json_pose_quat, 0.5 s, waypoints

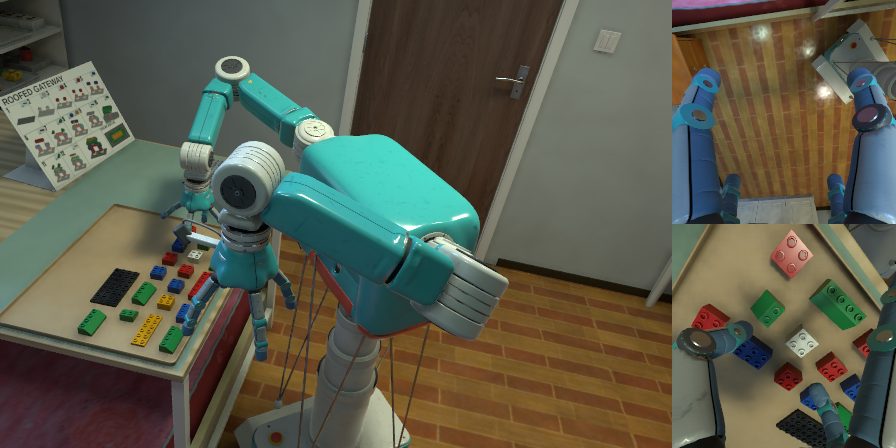R 329 -349 852, -1 -1 -100, 63 78 -1, 73, tips 0 -43 123, 96 0 109, 0 44 123, -96 0 108. L 451 315 1179, 0 0 -100, 1 -100 0, 126, tips 0 73 123, 73 0 123, 0 -73 123, -73 0 123. Base. Camera 649 817 1702, -45 -70 -55, -88 46 14
{"right": {"position": [0.329, -0.349, 0.852], "rotation": [0.002, -0.335, -0.942, 0.007], "gripper": 0.073, "thumb": [0.000, -0.043, 0.123], "index": [0.096, 0.000, 0.109], "middle": [0.000, 0.044, 0.123], "ring": [-0.096, 0.000, 0.108]}, "left": {"position": [0.451, 0.315, 1.179], "rotation": [0.002, -1.000, -0.005, -0.002], "gripper": 0.126, "thumb": [0.000, 0.073, 0.123], "index": [0.073, 0.000, 0.123], "middle": [0.000, -0.073, 0.123], "ring": [-0.073, 0.000, 0.123]}, "base": [0.000, 0.000, 0.000]}

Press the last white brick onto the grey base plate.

{"right": {"position": [0.337, -0.323, 0.840], "rotation": [0.004, -0.339, -0.941, 0.001], "index": [0.096, 0.000, 0.108], "ring": [-0.095, 0.000, 0.109]}, "left": {"position": [0.451, 0.314, 1.179]}}
